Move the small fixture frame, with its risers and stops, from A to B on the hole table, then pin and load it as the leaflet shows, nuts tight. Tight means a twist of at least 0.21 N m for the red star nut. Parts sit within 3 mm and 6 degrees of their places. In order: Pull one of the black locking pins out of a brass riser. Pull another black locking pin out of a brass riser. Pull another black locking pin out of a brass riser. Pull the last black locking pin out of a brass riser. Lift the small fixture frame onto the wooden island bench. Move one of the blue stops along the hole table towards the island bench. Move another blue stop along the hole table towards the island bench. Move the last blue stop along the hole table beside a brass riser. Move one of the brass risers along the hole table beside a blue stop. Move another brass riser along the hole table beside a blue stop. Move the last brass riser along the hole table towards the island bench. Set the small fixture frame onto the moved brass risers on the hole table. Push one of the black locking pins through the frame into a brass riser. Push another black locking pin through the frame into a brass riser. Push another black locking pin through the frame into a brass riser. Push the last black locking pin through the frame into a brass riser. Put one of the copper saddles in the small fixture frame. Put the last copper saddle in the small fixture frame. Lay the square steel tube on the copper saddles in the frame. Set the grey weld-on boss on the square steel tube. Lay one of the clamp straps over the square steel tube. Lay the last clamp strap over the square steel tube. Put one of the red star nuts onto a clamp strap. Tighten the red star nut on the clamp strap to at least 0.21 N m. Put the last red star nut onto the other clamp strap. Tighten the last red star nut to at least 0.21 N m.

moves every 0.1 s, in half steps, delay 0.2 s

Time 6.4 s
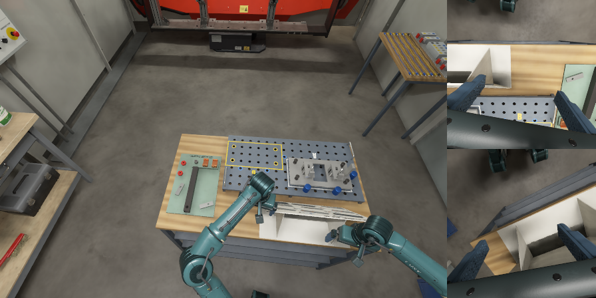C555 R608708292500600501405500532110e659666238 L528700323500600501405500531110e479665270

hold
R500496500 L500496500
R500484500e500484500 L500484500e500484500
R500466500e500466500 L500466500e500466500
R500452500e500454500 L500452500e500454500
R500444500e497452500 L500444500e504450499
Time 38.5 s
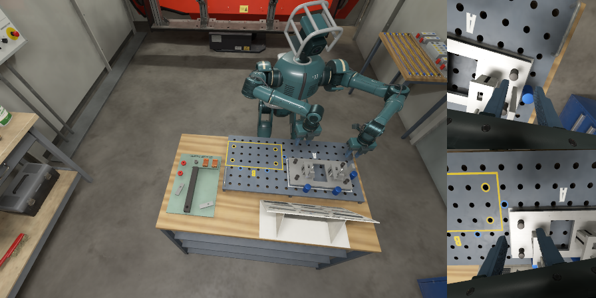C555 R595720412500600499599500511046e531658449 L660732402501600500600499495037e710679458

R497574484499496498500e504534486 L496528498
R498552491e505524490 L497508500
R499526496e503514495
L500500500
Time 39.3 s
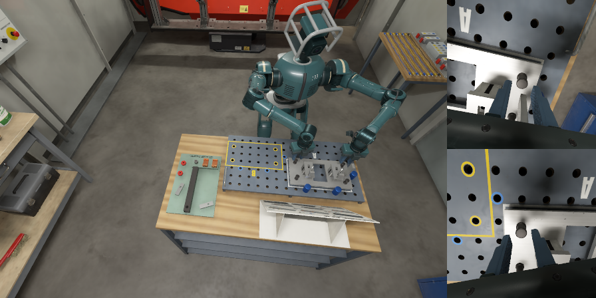C555 R594741406500600499599500516032e532669445 L657742400500600499599500490032e708683456

R500540500 L500540500
R500534500 L502534499
R500522500 L500522500
hold
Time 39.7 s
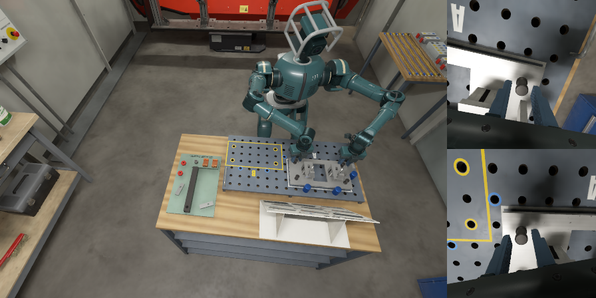C555 R594748406500600499599500516032e532672444 L657748400500600500600500490032e708685455

hold
R500500500500500500468 L500498500500500500468
hold
hold
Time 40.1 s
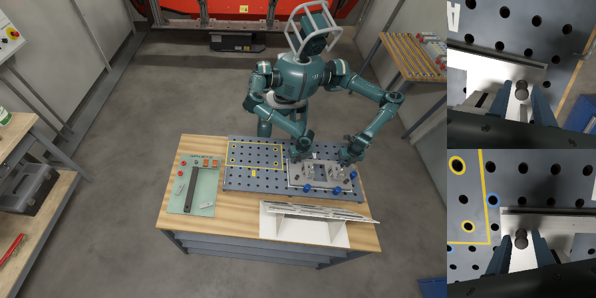C555 R594750406500600499599500516031e532673443 L657750400500600500600500490032e708686455

L500500500
R500496500 L500496500
R500478500 L500480500
R498458501 L500458500
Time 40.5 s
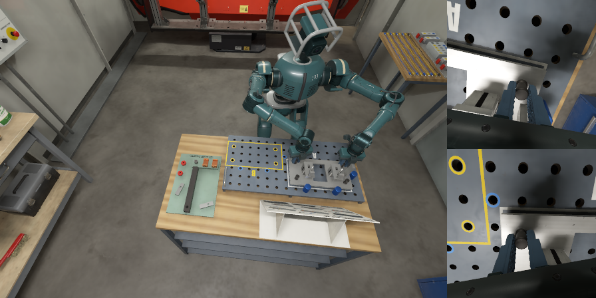C555 R594750406500600499599500516019e532673443 L657750400500600500600500490019e708686455

R494446505 L497444505e500470503
R484444512 L491442514e498464504
R457456532501500502500 L469454538e498472504
R430472553 L447470564502500499500
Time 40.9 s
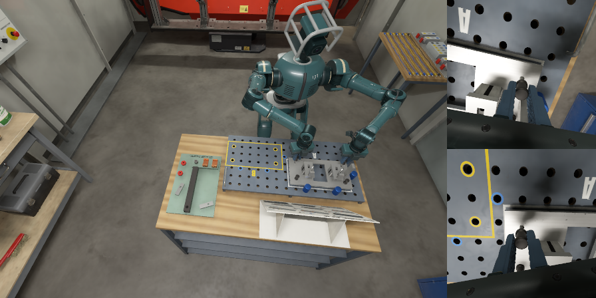C555 R593741407501600499599499516019e531670445 L657741401500600499600500490019e708683456

R412484563e407478546 L432486580
R409492566e407484552 L429500583
R409496569e406492560 L430514582
R409500569 L439524574
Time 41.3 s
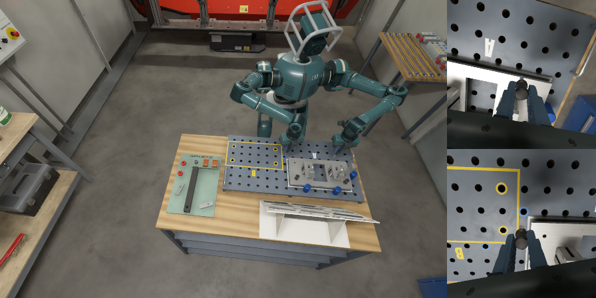C555 R579736417501600498599500516019e517665451 L646736414501600500600499490019e708678456

R407502567 L461532550
R406504568 L480536526
R410506567 L494536508
R410510567e423534591 L498532501
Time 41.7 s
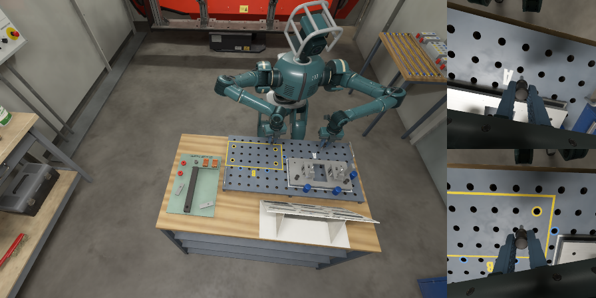C555 R560735432501600499599499516019e498665465 L635741427501600500600499490019e705678454

R412516563e429544596 L500518500
R421522558
R446528542
R470532523e479544534
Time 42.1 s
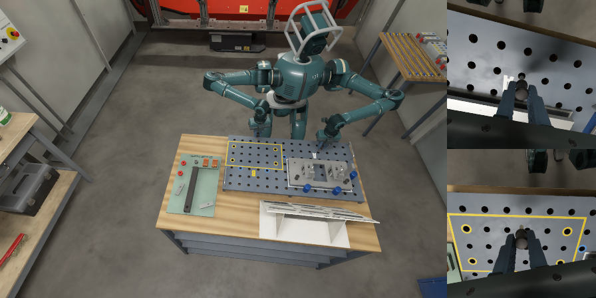C555 R542738445501600499599499516019e481673484 L635747428501600500600499490019e704681453

R487534509e492526512
R494530502
R500518500
hold
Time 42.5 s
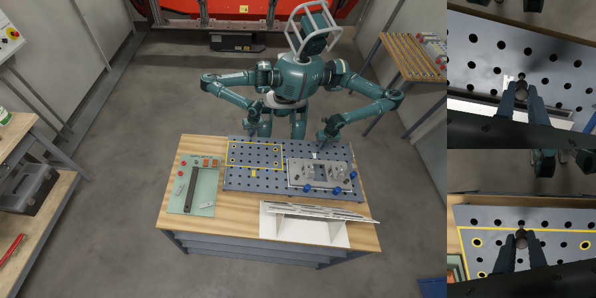C555 R536745450500600499599500516019e475681494 L635747428501600500600499490019e704681453

R500500500
hold
hold
R500502500 L500504500
R501506502 L501508502
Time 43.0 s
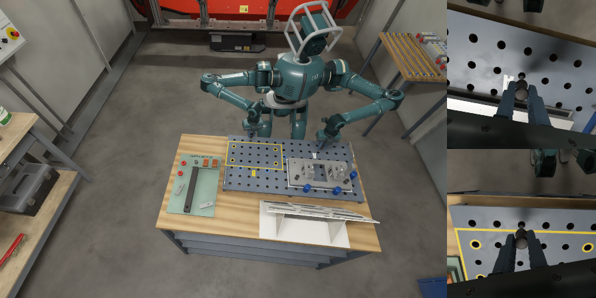C555 R536746450500600499599500516019e475682493 L635746428501600500600499490019e704681453

R501512502 L501512502
R501516502 L500514500
R500520500 L500518500
R498522501 L500522500
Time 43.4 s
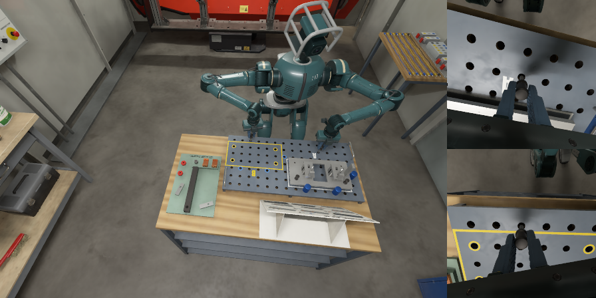C555 R536748450500600499599500516019e475682493 L635749428501600500600499490019e704683453

R498524501 L500524500
R500524500 L500524500
R500522500 L500524500
R500520500e499514498 L500522500
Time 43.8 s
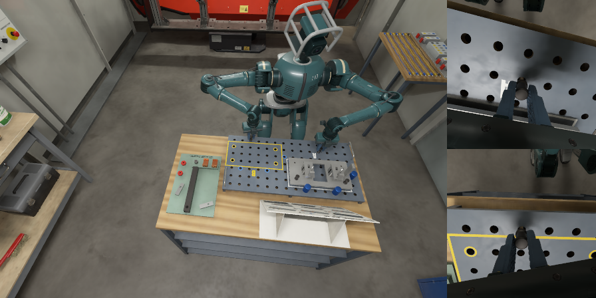C555 R536753450500600499599500516019e475683493 L635753428501600500600499490019e704684453

R500514500
L500504500
hold
hold
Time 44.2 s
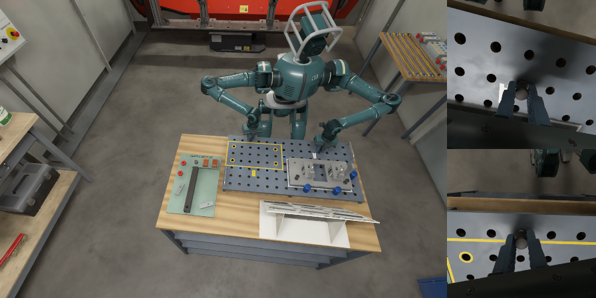C555 R536756450500600499599500516019e476685492 L635756428501600500600499490019e704687452

R500502500500500500511 L500504500500500500511
hold
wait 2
R502484499 L500484500
R502460496498502501500 L500462497
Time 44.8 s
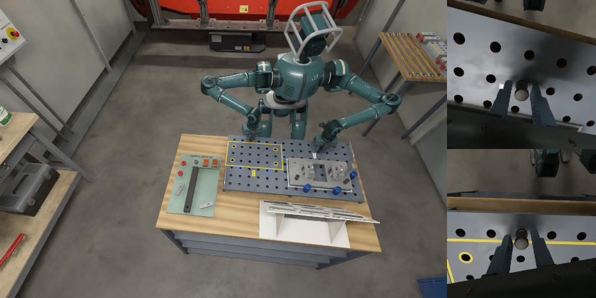C555 R536757450500600500599500516030e475685492 L635757428501600500600499490030e704687452

R513448481498510501500 L505436485500494500500e502462506
R534452460500522500500 L514416467500486500500
R550464438500532500500 L521412448500478500500
R556478433500538500500 L526420432500470500500
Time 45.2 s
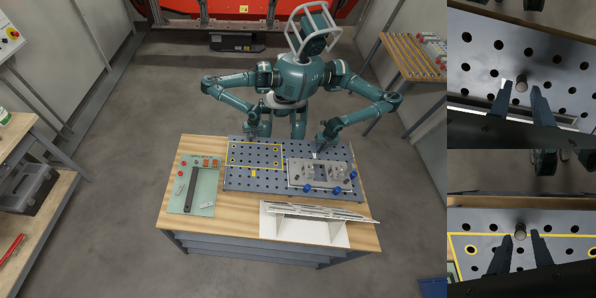C555 R537750449500600499599500513030e476683491 L635750427500600500600499491030e704683453

R556486430500538500500 L528428423500466500500
R557488429500538500500 L530434418500464500500
R557490429499538498500 L533442413499464498500
R557490432499538498500 L533450413499462498500
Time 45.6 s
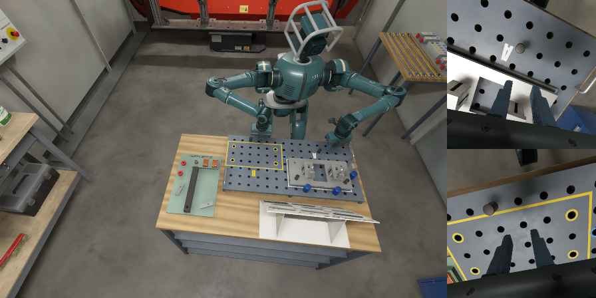C555 R548744435499600499599500488030e486676475 L640732414500600500599500511030e704676454

R557488429499538498500 L533460413499462498500
R557488429500538500500 L533474413500462500500
R557488432500538500500e569488451 L533498416500464500503
R559488430499540498500e570490455 L531528417499464498500
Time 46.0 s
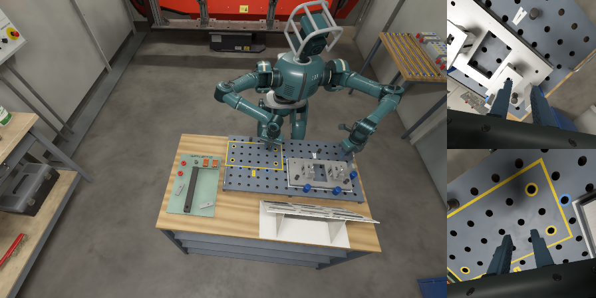C555 R560742420500600499592500461030e499672461 L647721396501600500593499538030e697673451

R557490429499538498503e572494458 L526562432499472498500
R557492429499538498500 L519590452497480500500
R556492430498538501500 L510592472497490500500
R556494430498538501500 L504576489499496498500
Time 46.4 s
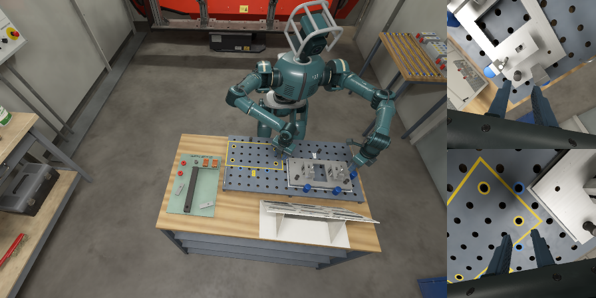C555 R572739406500600500577500437033e514671451 L653725379500600501581499559033e687676446

R556498430499538498500 L500548497
R556502430499538498500
R548510442498532501500 L500506500
R536520459498522501500
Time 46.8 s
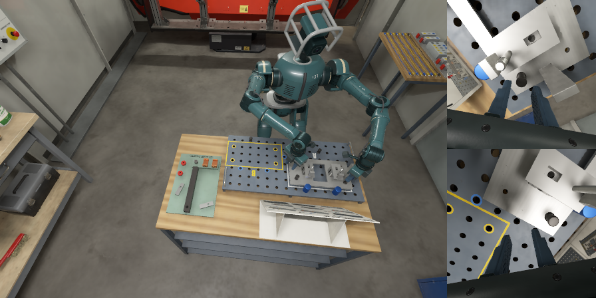C555 R583738391500600500557500418033e531673444 L654741376501600500577499563033e685684444

R517520477497512500500
R504512489
R500502497
R500500500500500500500
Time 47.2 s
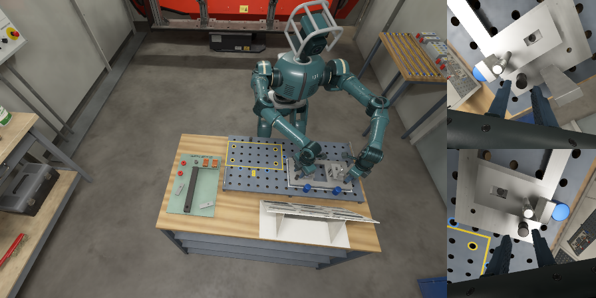C555 R591741382499600500541500409033e545678440 L655742376501600500578499563033e685685444

hold
hold
R499518498 L500516500
R499534498 L500532500
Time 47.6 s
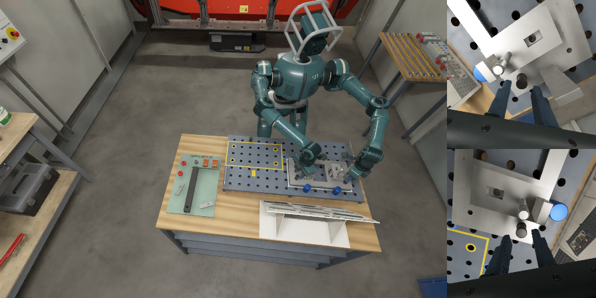C555 R591741381500600499541499409033e545678440 L654742376501600500578499563033e685685444

R499540498 L502542499
R500534500 L501536502
R500520500 L500522500
R500508500 L500508500
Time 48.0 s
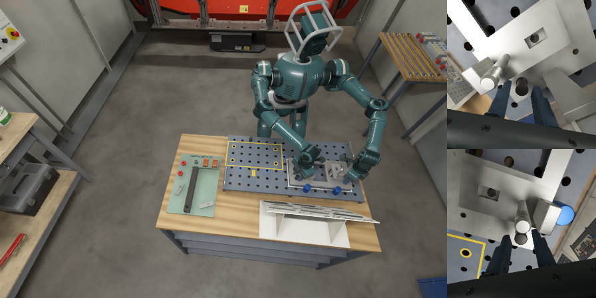C555 R591748381500600499541499409033e546681440 L655748376501600500578499563033e686687444

hold
R500500500500500500467 L500498500500500500467
hold
hold
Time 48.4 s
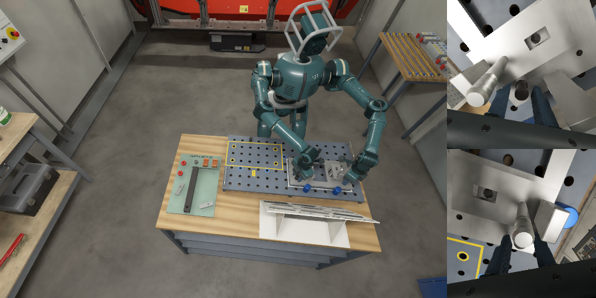C555 R591749381500600499541499409033e546683440 L655750376501600500578499563033e686689444

hold
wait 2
R500496500 L498496501
R500480500 L500480500
R498460501 L500458500
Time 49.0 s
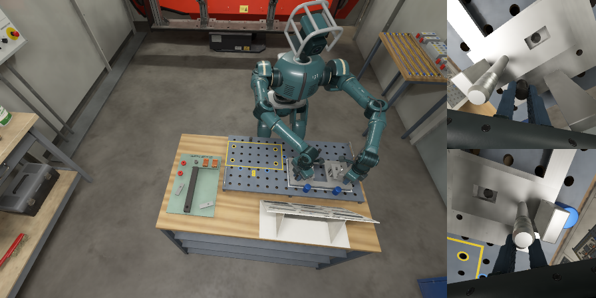C555 R591749381499600499541499409019e546683440 L655750376501600500578499563019e686689444

R497446505 L500444500
R491446514 L500436503
R474458541 L497422508
R456470568e415452524 L489406518e504446510
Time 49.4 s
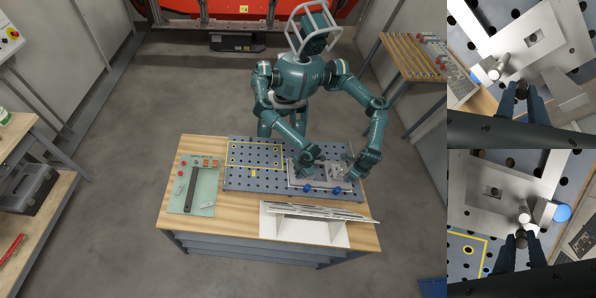C555 R591743381500600499541499409019e545679440 L655743376501600500578499563019e686685444

R443482587 L476406537
R440490592 L465422557500500500500
R442498592 L456458575
R440498592 L448486587
